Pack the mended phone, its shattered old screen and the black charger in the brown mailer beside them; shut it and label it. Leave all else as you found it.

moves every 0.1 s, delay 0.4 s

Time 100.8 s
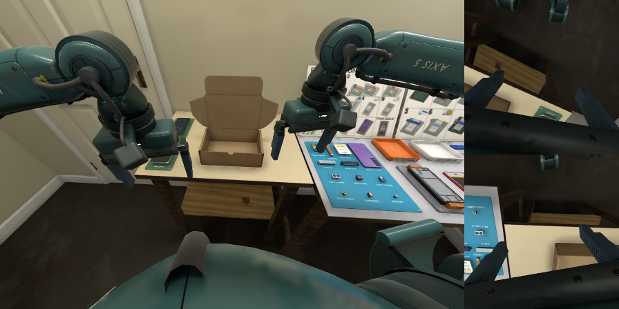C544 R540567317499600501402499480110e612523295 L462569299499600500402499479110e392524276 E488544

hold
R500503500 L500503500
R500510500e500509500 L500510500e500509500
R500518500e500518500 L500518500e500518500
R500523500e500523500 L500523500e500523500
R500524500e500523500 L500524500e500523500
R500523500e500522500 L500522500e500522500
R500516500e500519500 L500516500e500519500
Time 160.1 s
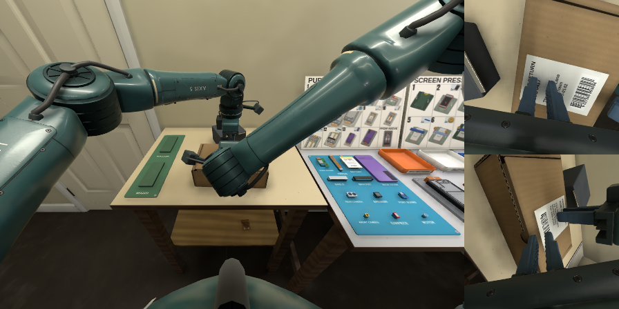C538 R500577334502562578502422562012e558497294 L499582359501600503497503400015e445522307 E500538

R543483493488499504540 L499496483
R544482493488500504540 L499498476
R541484494489500504533 L499504481
R537485495490500504500 L499508491
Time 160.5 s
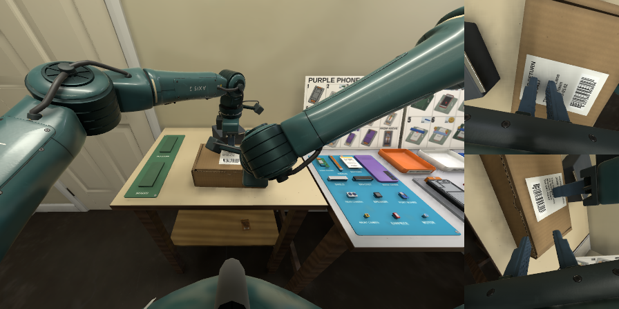C538 R514571329498571570505430571039e580493287 L499582359500600503497503400015e445521306 E500538

R528489496492500503500 L499508496
R518493497495499501500e516508485 L500507496
R509497499 L500503493
L499500487
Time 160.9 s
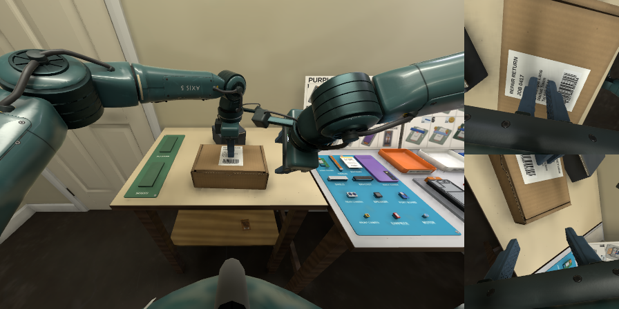C538 R533563326492582557509443582075e606497273 L499582351500600504497504400015e439518305 E500538

L499499481
L499500477e491490495
L499505482
L500509491
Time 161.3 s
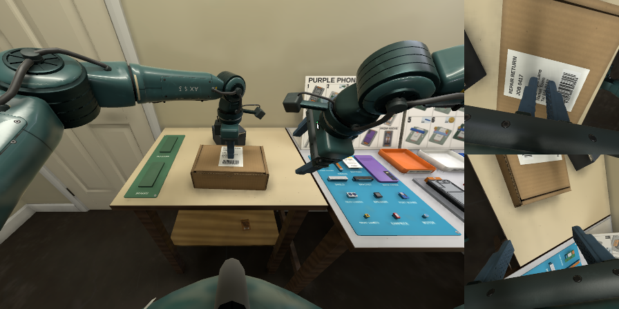C538 R542560325489586550509450586090e615502265 L499582350500600504497504400015e438518305 E500538

L500509497
L500509498
hold
hold
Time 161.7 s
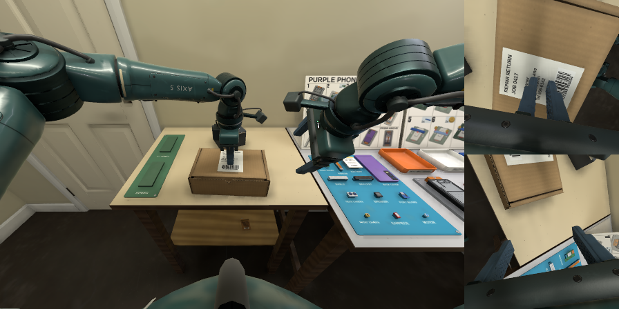C538 R542559325489586550509450586090e615502265 L498581342500600504497504400015e435514303 E500538

L500497498
L498484497
L493472498
L486468496500500498540
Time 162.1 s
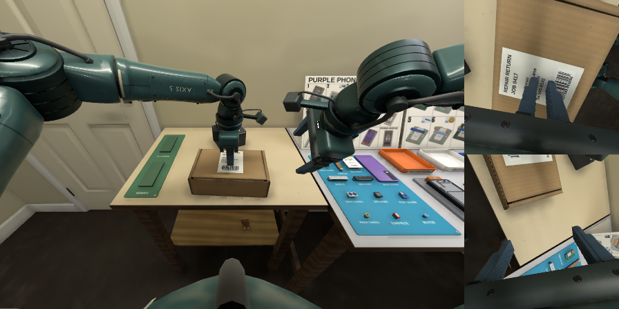C538 R542559325489586550509450586090e615502265 L498582342500600504497504400015e435514303 E500538

L473473494499500497540
L462478493499500496540
L458481492498500495540e455495482
L457481491498500494540e456497480
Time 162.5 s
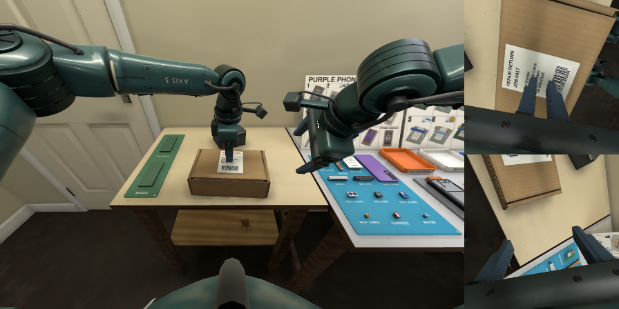C538 R542559325489586550509450586090e615502265 L497575340500600503497503400015e433511302 E500538

L460483491498500495540
L464486492498500496536
L473489495
L482493496499500499500
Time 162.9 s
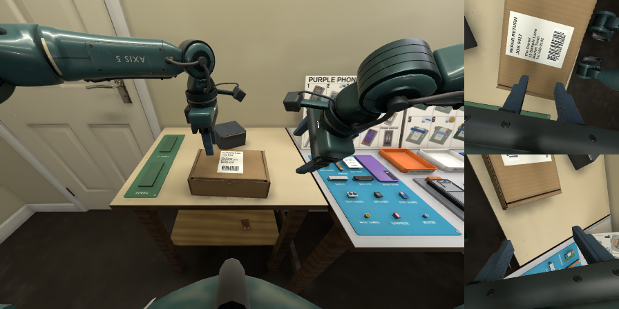C538 R542559325489586550509450586090e615502265 L483565337507600502497502400045e417508295 E500538

L491497498
hold
L500500500500500500500
hold
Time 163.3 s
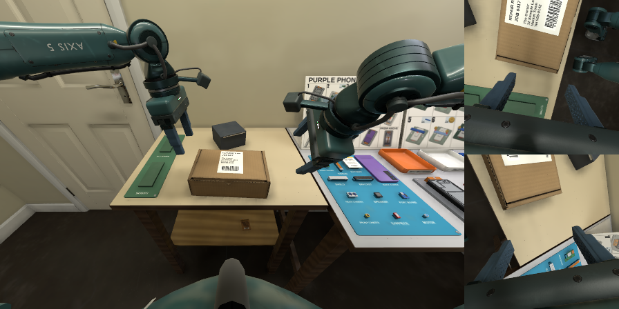C538 R542560325489586550509450586090e615502265 L468559334513599500497501400081e403509288 E500538

L502500500500500500460
L511504500500500501460
L523508500499500503460
L534511500499500504460
L542513499499500505460e539493518
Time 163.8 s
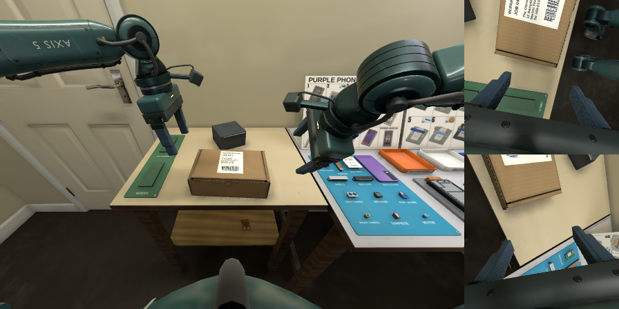C538 R542560325489586550509450586090e615502265 L465558333514599500497500400090e401509287 E500538

L545514499499500505460e544493518
L545514499499501505465
L539517499499501505500
L530519499500500504500
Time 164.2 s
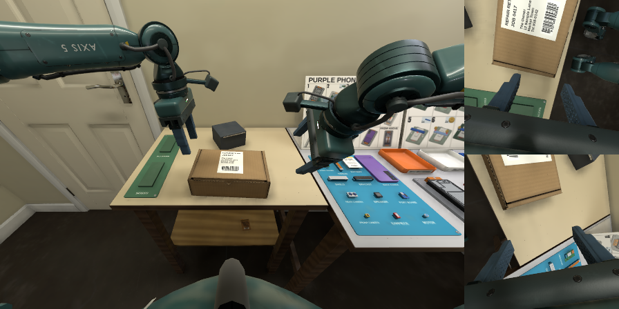C538 R542560325489586550509450586090e615502265 L474561333510599499497499400058e408509291 E500538

L518524500500500502500
L508527500
L502524500
L500518500
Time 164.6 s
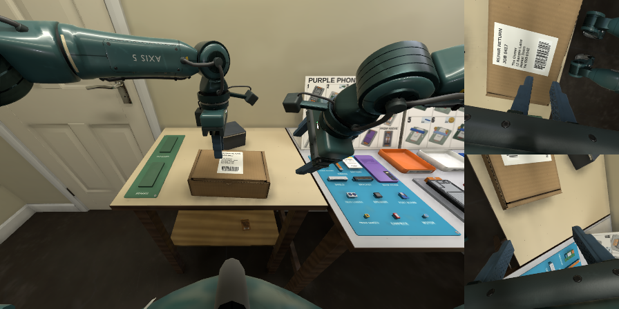C538 R542560325489586550509450586090e615502265 L493568333502600497496497400022e427508299 E500538

L500514500
L500511500
L500506500
hold
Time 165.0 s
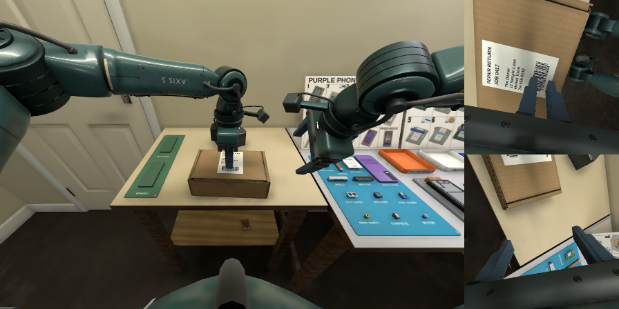C538 R542560325489586550509450586090e615502265 L498578333500600496496496400014e433512302 E500538

hold
L499492500
L499479500
L496468500e496484492
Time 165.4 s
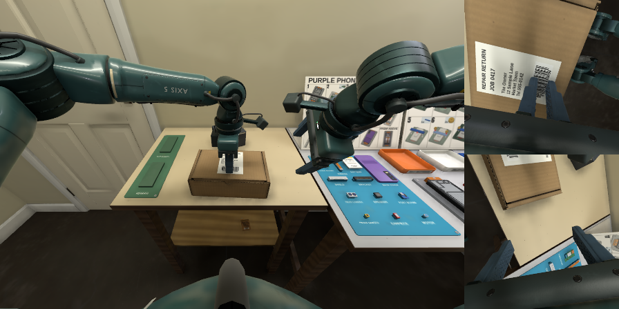C538 R542560325489586550509450586090e615502265 L498582333500600497496497400015e432514303 E500538

L491466498500500499540e490484490
L478472497501500497540e474488488
L465480495501500496540e460493485
L457484494501500495540e453497481
L454485493501500494540e451501478
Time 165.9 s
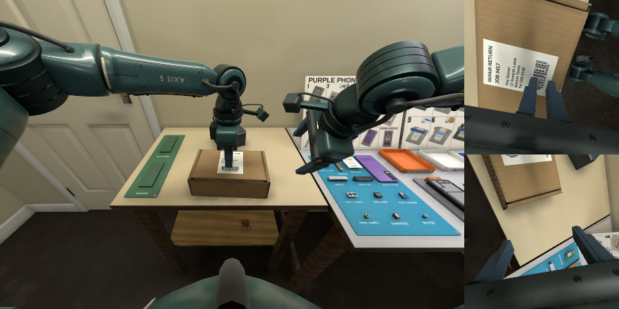C538 R542560325489586550509450586090e615502265 L497574333500600497496497400014e432510301 E500538

L457486493500500495540e455504478
L461487494500500496534e462505479
L470491496500500497500e473504483
L480494498500500498500
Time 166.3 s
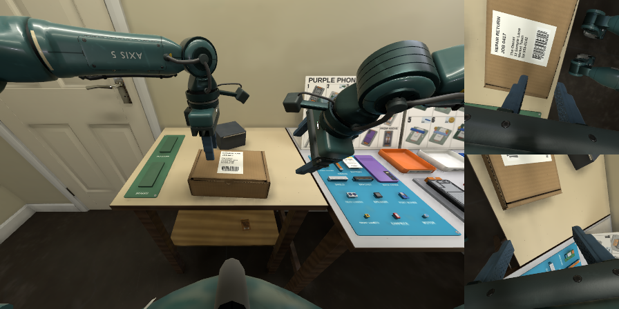C538 R542560325489586550509450586090e615502265 L484564331506600499496499400047e417507294 E500538

L490497499500500499500
hold
hold
hold
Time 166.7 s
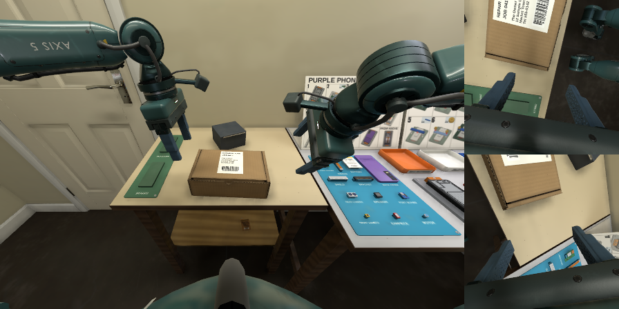C538 R542560325489586550509450586090e615502265 L467559328513599499496500400083e400509285 E500538

hold
hold
hold
hold
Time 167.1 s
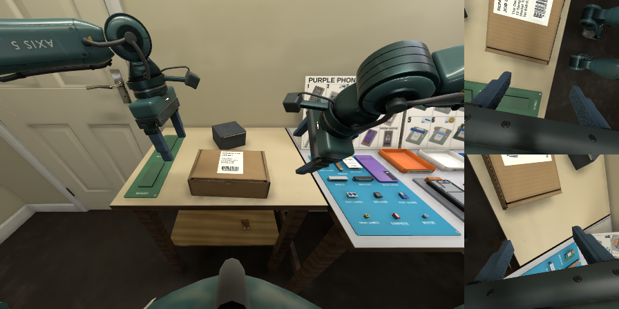C538 R542560325489586550509450586090e615502265 L465558328514599500496500400090e398509284 E500538

hold
hold
hold
hold
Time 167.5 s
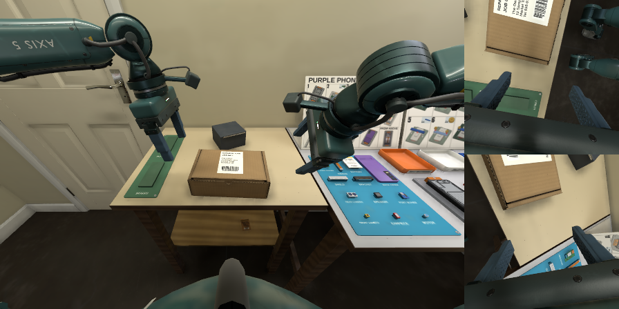C538 R542560325489586550509450586090e615502265 L465558328514599499496500400090e398509284 E500538

hold
hold
hold
hold
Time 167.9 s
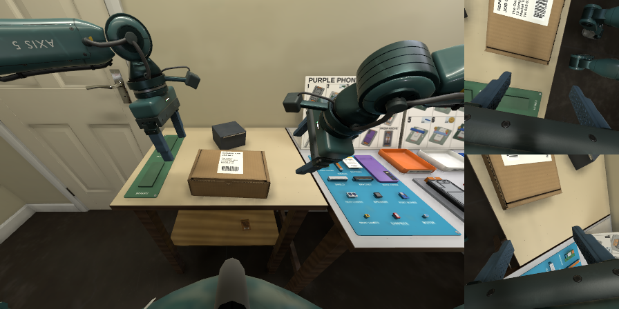C538 R542560325489586550509450586090e615502265 L465558328514599499496500400090e398509284 E500538

done
